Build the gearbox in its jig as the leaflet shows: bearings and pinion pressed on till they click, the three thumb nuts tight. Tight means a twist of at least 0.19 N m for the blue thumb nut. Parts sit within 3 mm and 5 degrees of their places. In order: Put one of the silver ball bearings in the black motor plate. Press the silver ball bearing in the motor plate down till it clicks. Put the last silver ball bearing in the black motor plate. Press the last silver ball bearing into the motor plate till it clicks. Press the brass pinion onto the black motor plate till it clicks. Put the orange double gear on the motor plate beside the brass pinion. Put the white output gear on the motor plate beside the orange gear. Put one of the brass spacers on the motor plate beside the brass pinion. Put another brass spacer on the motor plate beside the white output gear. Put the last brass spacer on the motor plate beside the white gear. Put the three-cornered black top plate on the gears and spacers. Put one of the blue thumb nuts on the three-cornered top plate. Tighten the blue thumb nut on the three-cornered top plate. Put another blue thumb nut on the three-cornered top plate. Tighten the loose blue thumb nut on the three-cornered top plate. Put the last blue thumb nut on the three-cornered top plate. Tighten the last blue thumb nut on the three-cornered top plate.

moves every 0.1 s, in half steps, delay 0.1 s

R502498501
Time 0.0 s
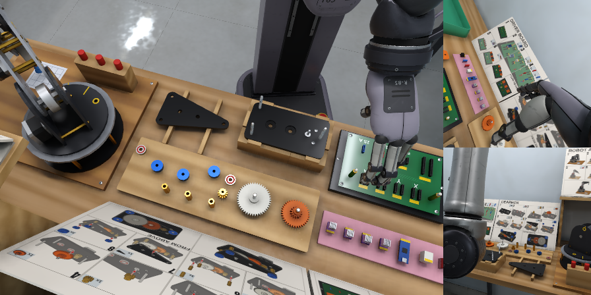C565 R552600297500600500505500400081t513490603i518589604m503590605r489590602e521544389

R502500501
Re501494498
Re503486499
Re503476497
Re506470496
R502502501e507462494
Re510458491
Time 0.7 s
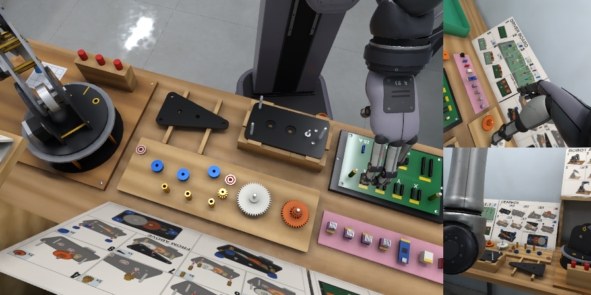C565 R552600297500600500505500400081t513490603i518589604m503590605r489590602e522539388

Re511452489
Re514450488
Re514448486
Re516450487
R501498503e517450485
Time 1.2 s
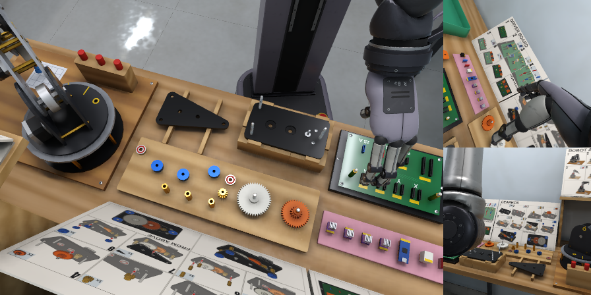C565 R552600297500600500505500400081t513490603i518589604m503590605r489590602e524530386

Re517454485
Re517458485
R502498501e514464486
Re514470488
hold
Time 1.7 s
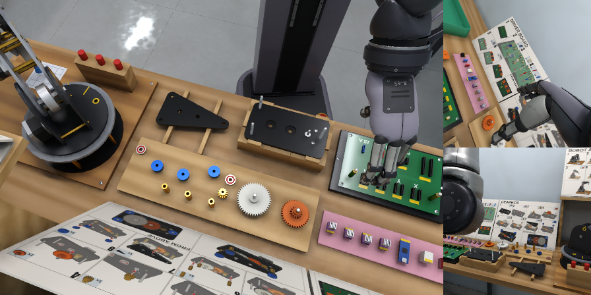C565 R552600297500600500505500400081t513490603i518589604m503590605r489590602e527522383

Re507484494
hold
hold
hold
hold
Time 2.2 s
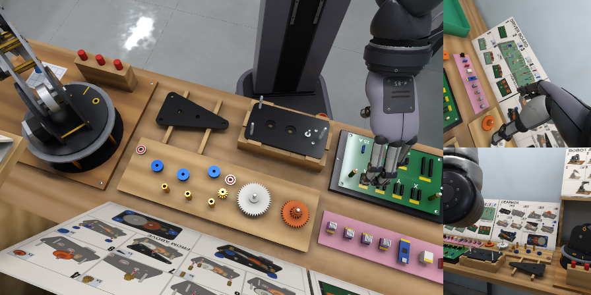C565 R552600297500600500505500400081t513490603i518589604m503590605r489590602e528520382

hold
B499500494
B497501480
B494503463
B491504449
B489504439
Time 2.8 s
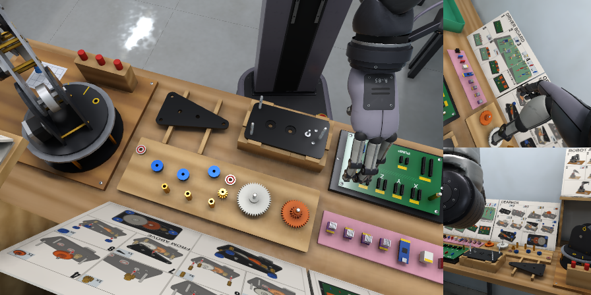C565 R542600300500600500497500400081t513490603i518589604m503590605r489590602e524520388

B489504435
B489505435
B490504442
B492503453
B495502468
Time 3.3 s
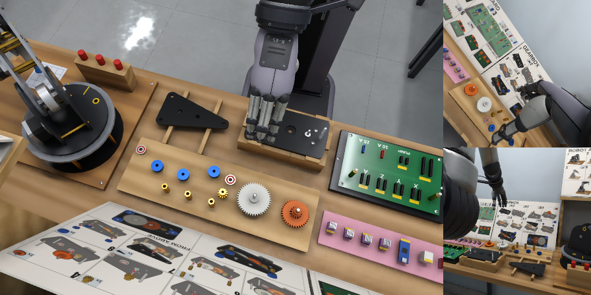C565 R514600315500600500474500403081t513490603i518589604m503590605r489590602e517520404

B498501485
hold
hold
hold
hold
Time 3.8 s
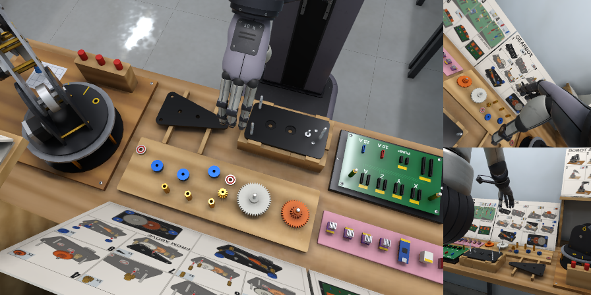C565 R510600317500600500470500404081t513490603i518589604m503590605r489590602e516520405

hold
R504502502
R507514505505496498500
R512530512510490496500e464510492
R518546518516484492500e441518486
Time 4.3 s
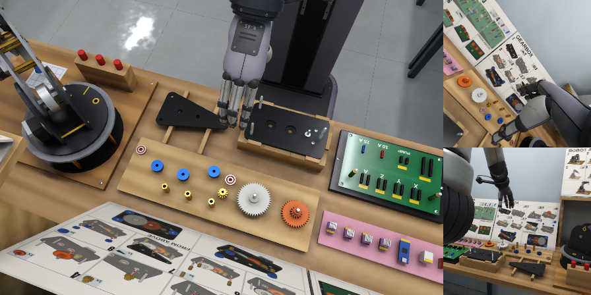C565 R510601318501600501471501404081t513490603i518589604m503590605r489590602e515520405

R522560524520480489500e418528483
R526570530521476487500e400542480
R525572534521472487500e384556482
R520570534517470485500e371572488
R509564532512472486500e363588495
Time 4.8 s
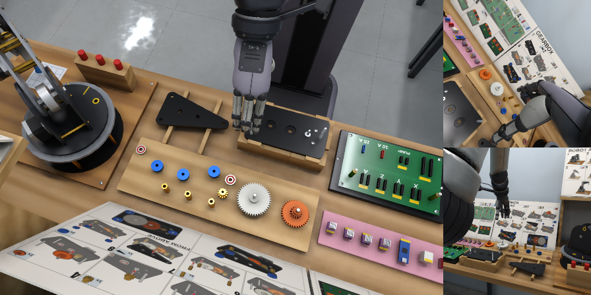C565 R515614324507599515487516402081t513490603i518589604m503590605r489590602e496528401

R491556527505476487500e361602507
R470548520498482490500e365614522
R447540513490490494500e374620538
R424534510485500500500e386620555
R403528510481508505500e401618565
